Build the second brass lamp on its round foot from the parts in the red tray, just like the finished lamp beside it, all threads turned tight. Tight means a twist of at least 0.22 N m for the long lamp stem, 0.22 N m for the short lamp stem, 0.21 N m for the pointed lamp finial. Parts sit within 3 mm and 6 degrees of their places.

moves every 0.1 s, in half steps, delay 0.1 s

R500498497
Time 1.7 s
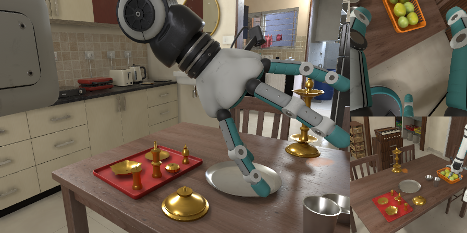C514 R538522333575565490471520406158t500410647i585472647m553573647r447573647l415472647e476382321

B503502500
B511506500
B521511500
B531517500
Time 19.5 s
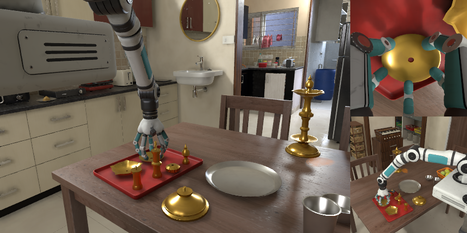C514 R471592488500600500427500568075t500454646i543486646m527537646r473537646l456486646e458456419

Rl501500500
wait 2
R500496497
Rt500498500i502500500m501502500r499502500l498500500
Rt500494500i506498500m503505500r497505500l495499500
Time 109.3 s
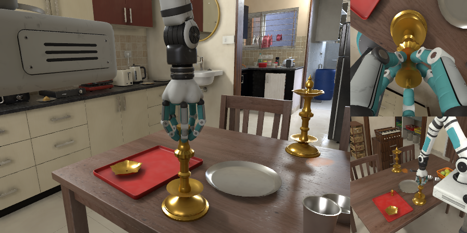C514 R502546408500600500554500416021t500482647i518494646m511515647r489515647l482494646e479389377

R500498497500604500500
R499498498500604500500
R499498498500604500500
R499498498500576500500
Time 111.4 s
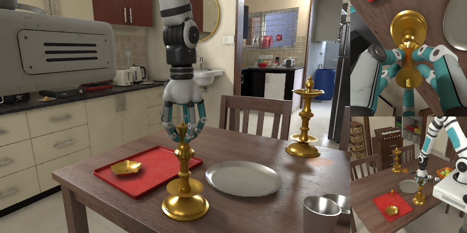C514 R502547408500600500591500459029t500477647i521493646m513518646r487518646l479493646e479389377

R500498497501398502500
R500498497500398500500
R500498497500398500500
R499498498500398500500
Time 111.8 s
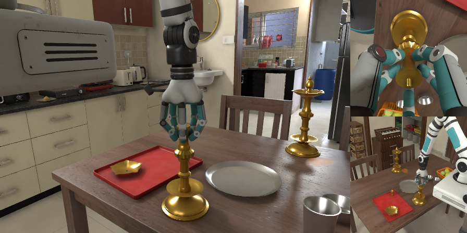C514 R502546407500600500594500535029t500477647i521493646m513518646r487518646l479493646e479389377

R502500499502398499500
R500500497500398500500
R500498497500400500500
R499498498500406500500
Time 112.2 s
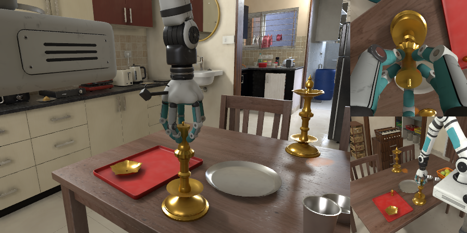C514 R502547407500600500542500591029t500477647i521493646m513518646r487518646l479493646e479389377

R500498497500440500500
hold
hold
hold
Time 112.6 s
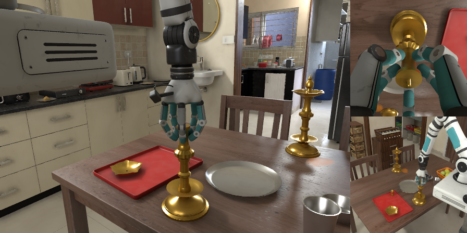C514 R502546407500600500508500600029t500477647i521493646m513518646r487518646l479493646e479389377

Rt500504499i498501500m498498500r502497500l503501500
R499500498500502500500t500508499i495502500m496495500r504494500l506502500
R499500498500504500500t500506499i492503500m495492500r506492500l505501500
R500498497500512500500t500499500i496502500m497496500r500499500l500499500
R500500497500546500500t500503498i497501498m498497498r503496497l505501497
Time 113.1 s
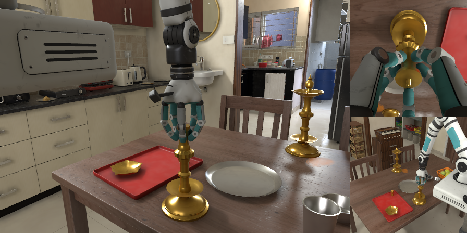C514 R502546408500600500510500599023t500481647i518494647m511515648r489516648l481494648e479389377

R500504497500584500500t500509495i491503493m493492493r507490492l512504493
R500504497500600500500t500514493i485506490m489487489r510484489l519506489
R500502497500604500500i484506490m488487489r510483489l519506489
R500502497500604500500m488487490l518505490
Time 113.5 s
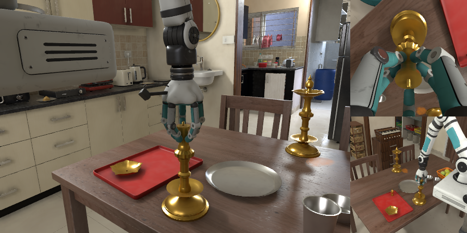C514 R502547408500600500566500575021t500482646i517494646m512514646r490516646l482495646e479390378

R500504497500602500500i485506491
R500504497500586500500
R500504497502566499500
R500504497503556500500
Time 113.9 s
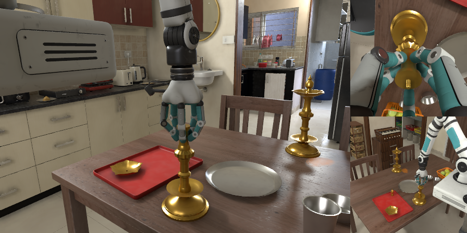C514 R502547408500600499599500515020t500482646i517494645m511514646r490515646l482495646e479390378

R500504497501554502500
R500506497500552500500
R500506497500552500500i485507491m487488490r508483489l518504490
R499506498500552500500
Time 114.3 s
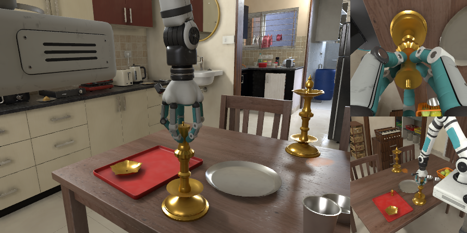C514 R502547408500600500597500475020t500482646i517493645m512514646r490516646l482495646e479390378

R500506497500552500500
R500506497500552500500
R500506497500552500500
R500506497500552500500
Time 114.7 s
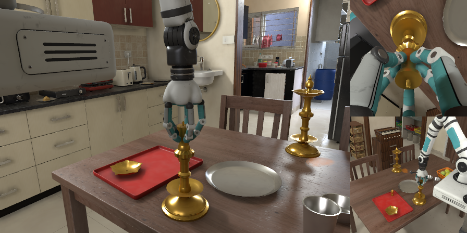C514 R502547408500600500580500440020t500482646i517494645m511514646r490515646l482495646e479390378

R500506497500554500500
R500506497500554500500m486489490r507482490l518503490
R500504497500552500500
R500504497500552500500i486509491m484490490r505481490l519501491
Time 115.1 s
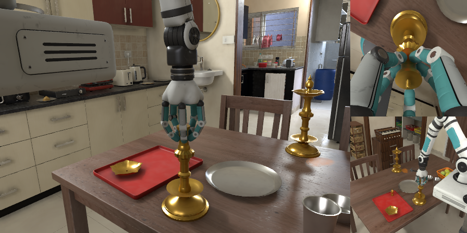C514 R502547408500600500550500413020t500482646i516492645m513513646r492516646l482497646e479390378

R499504498500552500500i487511492r504480490l519498491
R497504497502536499500
R497504497502516499500i489513492m482492491r502478490l520495490
hold
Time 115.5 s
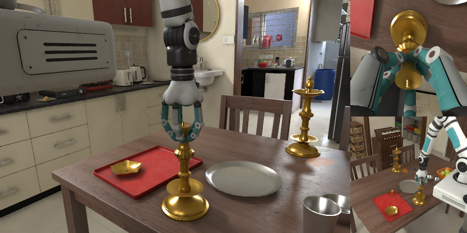C514 R502547408500600500524500403020t500482646i515491645m514512645r493517646l481498646e479390378

Ri489515492m480494491r500477490l521493491
R499498498500500500500
Ri490516492m480494490l520496490
Rt501512494i490513492r500476489l520504489
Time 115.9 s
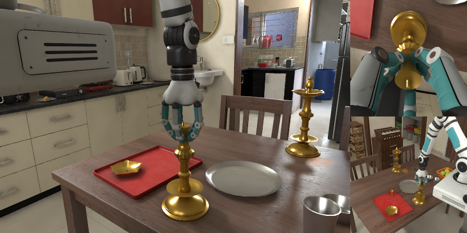C514 R503547408500600500523500403021t500482646i516495645m513513646r492518647l485488646e479390378

Rt501512494i490507493l514513490
R497500497t501512493i489501494m485491490l513516490
Rt501513493i489499495m487490491r502476488l512517491
R499498498500500500500t501512493i489498495l512519490
Rt501512493i489497495m488489491l511520490
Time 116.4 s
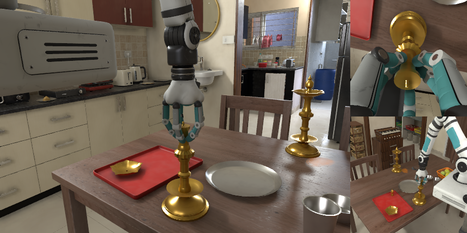C514 R503547408500600500522500403020t500482646i516501644m509515645r491517647l486486646e479390377

Rt501512493i489496495l511522490
Rt501512494m489489491l511523490
R499498498t501512494i490495496l510525490
hold
Rt501511494i490495496m490488491l511524489
hold
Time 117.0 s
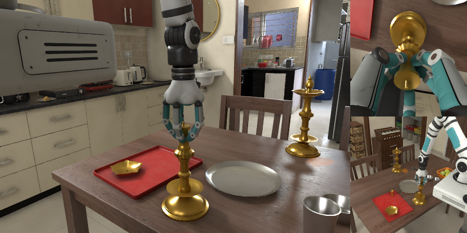C514 R503547408500600500522500402021t500483646i515497644m508516645r490518647l485488646e479390377

R499500496500498500500t501508496i493500497m493490494r506482491l511515492
R496502495500492500500t500503499i498501499m497497498r501493498l504505498
R495506494500484500500t500499500i501502500m500501500r499500500l499500500
R495506494500482500500i501501500r499500500
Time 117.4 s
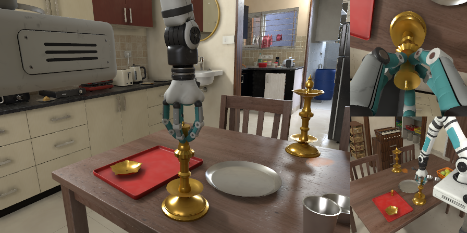C514 R503547408500600500523500403021t500483646i514494644m508516646r490518647l485488646e479390378

R495506494498484501500i501500500m500501500r499501500
R496502495498488501500t500500499m500500499l498501500
R496498495500492500500t500498500i502499499m502502500r498503500l497500500
R498494494t500493500i507498500m505505500r496504500l491500500
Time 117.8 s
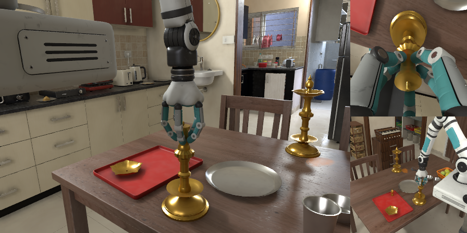C514 R503548408500600500535500406025t500481646i518495645m509518646r489520648l483487647e479390378

R499490496t500487500i512495500m509509500r494506499l489501500
R500486497t500486500i517494500m509509500r492507499l487501500
R500480500t500488500i514495501m509509500r492508499l488500500
R500464500t500490500i512496501m508509501r492509500l488499500
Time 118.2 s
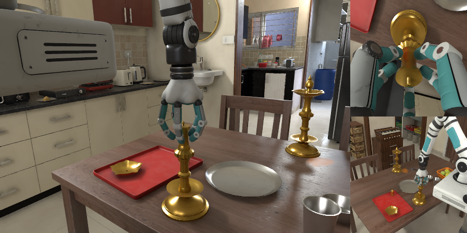C514 R502546407500600500536500407044t500469646i528491645m516525646r484525647l473488646e478389377

R500448500t500490500i510497501m508509500r492509500l488498500
R502430506500496500500t500489500i510497500m507510500r492509500l488497500
R503422519503492497500t500489500i511496500m507510500r493509500l488497500
R505438549515480487500t500489500i512496500m507510500r493510500l488497500
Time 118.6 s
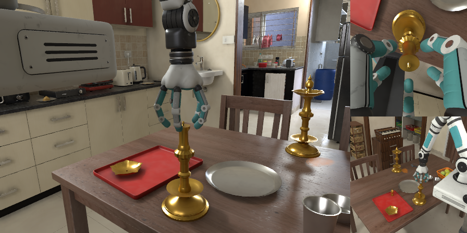C514 R502535408500600500537500407070t500457646i542487646m525535646r475535647l460486646e473382370

R506464574529470478500t500489500i512496500m507510500r493510500l488497500
R503486577538468470500t500488500i512496500m508510500r493510500l488496500
R501500565542472466500t500489500i510497500m507509500r493509500l489496500
R496508554544476465500
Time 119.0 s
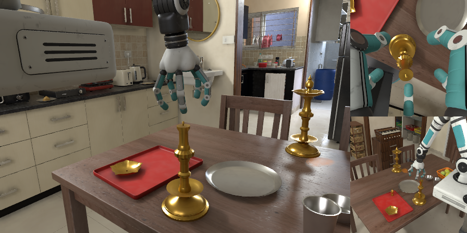C514 R504526423514597520555509417098t500443646i555482646m533547646r467546647l446483647e466378366

R492514549545478464500m502503500
R488522547544478465500
R485528550542476466500
R477538559536474466500
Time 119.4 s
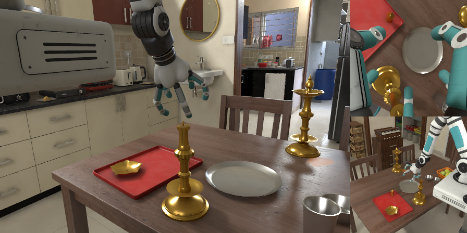C514 R503529436531579553572516433112t500436646i561480646m538552646r462552647l439480647e467383374

R468552570528468465500
R456566575514464467500
R444572575501462470500
R431576567492460472500
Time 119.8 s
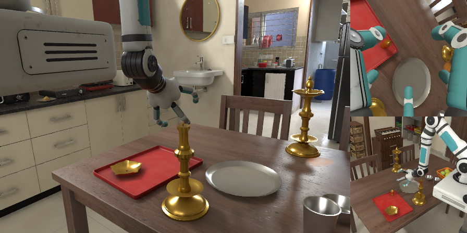C514 R496539452533559574589507454113t500436646i561480646m538552646r462552647l439480646e471401395

R424578555491458474500
R423572543482460479500
R424566529470462484500
R435554517457466490500
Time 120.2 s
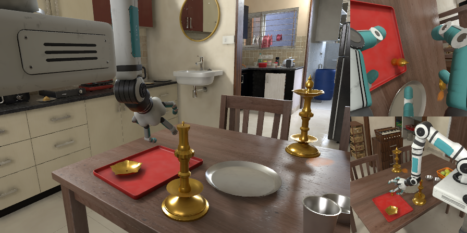C514 R480556466522561577598486483113t500436646i561480646m538552646r462552647l439480646e464416408

R447542509448472498500
R454532502443476502500
R456530498442478503500
R456532495442476503500
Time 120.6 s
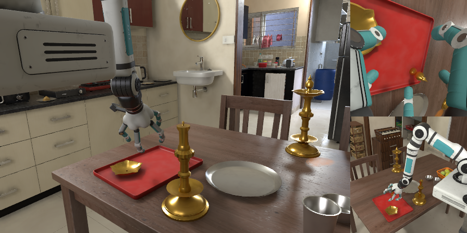C514 R467567468510584553597481512113t500436646i561480646m538552646r462552647l439480646e456416409

R455534491442474503500
R454536487447474503500
R452538484454474502500
R460544482470478502500
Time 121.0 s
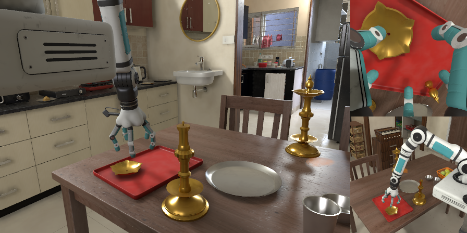C514 R457575466502599515593493536113t500436646i561480646m538552646r462552647l439480646e451421412

R473548484486482502500
R484540487494490502500
R493526492498496501500
R499512496
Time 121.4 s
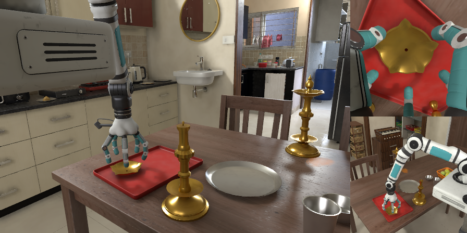C514 R450585463500600500587500549113t500436646i561480646m538552646r462552647l439480646e448431416

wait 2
R500498497
hold
R500500497
R500510494
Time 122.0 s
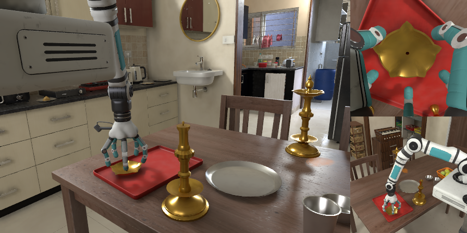C514 R449587462500600500587500549113t500436646i561480646m538552646r462552647l439480646e447433417

R502520493
R500528494
R502530496
R500522497
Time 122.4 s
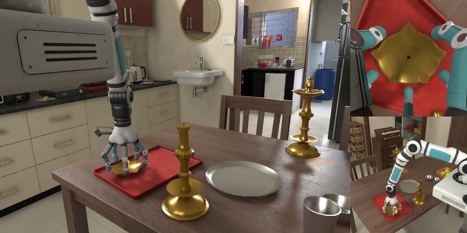C514 R449592462500600500587500549113t500436646i561480646m538552646r462552647l439480646e447436418

R500510497
R500502497
hold
hold
Rt500504500i498500500m499498500r502498500l503501500
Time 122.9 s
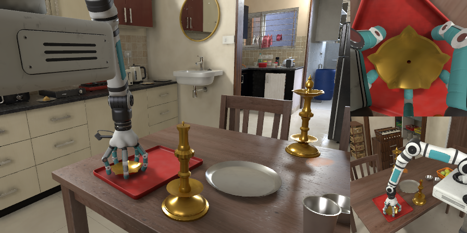C514 R449595461500600500587500549113t500436646i561480646m538552646r462552647l439480646e447440418

Ri497501500
hold
Rt500503500i497501500m498498500r502498500l503501500
Rt500503500m498498500r502498500
Rt500503500i497501500l503501500
Rt500503500m499498500r501498500
Rt500503500i497501500m499498500r501498500l503501500
Rt500503500m499498500r501498500
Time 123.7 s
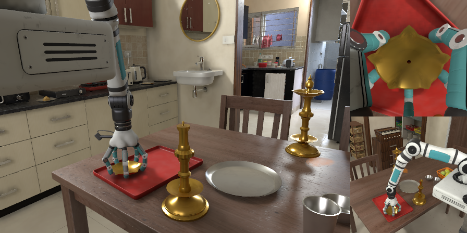C514 R449595461500600500587500549101t500443646i556482646m535548646r465548647l445482646e447439418

Rt500503500i498501500m498498500r501498500l503501500
Rt500503500i498501500m498498500r502498500
R502498499t500503500l502501500
Rt500503500i498500500m499498500r502498500l502501500
Rt500503500l502501500
Rt500503500m499497500r501498500
Ri498501500r501497500l503501500
Rt500504500
R502496499l503500500
Ri498501500m499499500r501498500
hold
R500494497
R500488497
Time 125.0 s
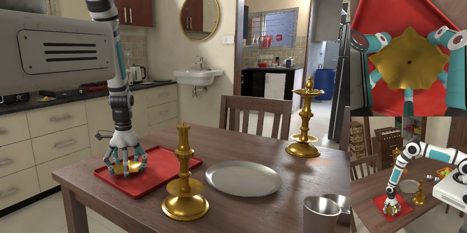C514 R449595462500600500587500549096t500446647i553483646m534547647r467546647l448483647e448440418

R503476497
R505460496500498500500
R511442491500494500500
R524428482500488500500
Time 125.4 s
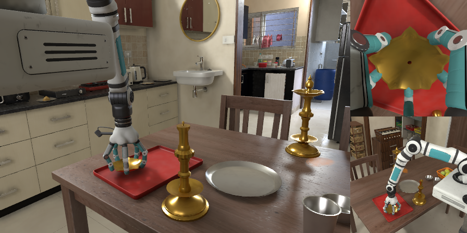C514 R450592461500600500587500549097t500446647i553483646m534547647r467546647l448483647e448435417

R543424471500478500500
R561426460500468500500
R571428454499462498500
R573428450499460498500
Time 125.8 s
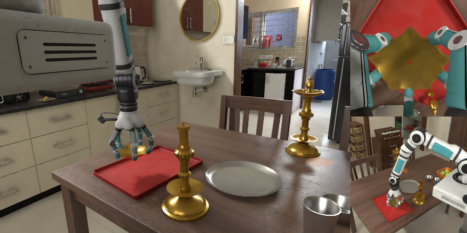C514 R457577457500600500580500560097t500446647i553483646m534547647r467546647l448483647e453420412

R572428448500460500500
R572428448500460500500
R570428450499458498500
R569428448499456498500
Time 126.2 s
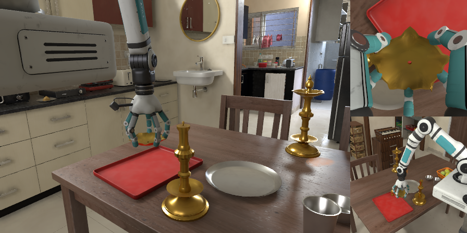C514 R475560445500600501555499584096t500446647i553483646m534547647r467546647l448483647e463405401

R567426450499456498500
R567424450499458498500
R567424450500456500500
R566424448498454501500
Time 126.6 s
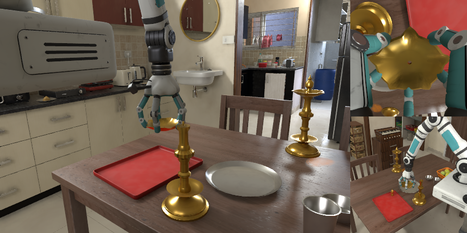C514 R489544434500600501524499597096t500446647i553483646m534547647r467546647l448483647e468392387

R566428451497456500500
R564436452499458498500
R556450457499462498500
R545466466499468498500
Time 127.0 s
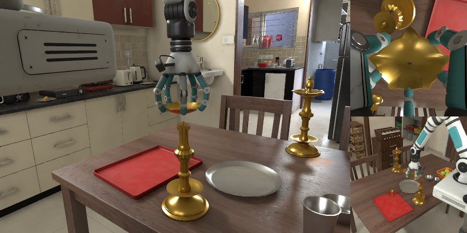C514 R504529423500600501490499600096t500446647i553483646m534547647r467546647l448483647e471383373

R533482477499476498500
R521496484500486500500
R512502490500494500500
hold
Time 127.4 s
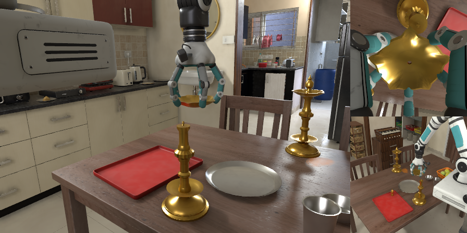C514 R511525418500600500472500596096t500446647i553483646m534547647r467546647l448483647e473381369

hold
hold
hold
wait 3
R492498491
